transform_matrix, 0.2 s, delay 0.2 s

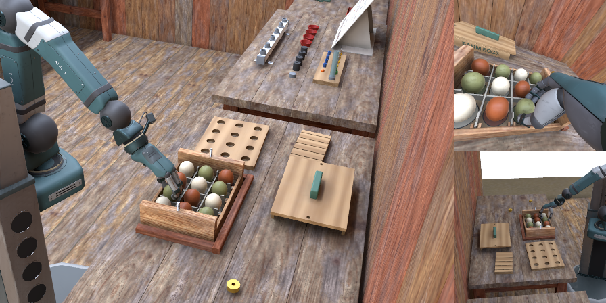R 173 -414 55, 28 -10 -96, -14 -99 6, 35, tips 15 22 124, 21 72 126, 4 72 125. Base. Camera -597 -1159 858, 68 50 -54, 62 -78 6
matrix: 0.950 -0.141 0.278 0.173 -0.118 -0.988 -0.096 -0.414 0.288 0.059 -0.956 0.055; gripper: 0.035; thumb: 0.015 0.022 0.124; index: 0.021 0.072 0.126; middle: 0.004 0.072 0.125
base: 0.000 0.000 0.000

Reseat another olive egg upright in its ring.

matrix: 0.950 -0.140 0.279 0.173 -0.118 -0.989 -0.095 -0.413 0.289 0.057 -0.956 0.055; gripper: 0.040; thumb: 0.015 0.020 0.124; index: 0.021 0.075 0.125; middle: 0.004 0.075 0.125
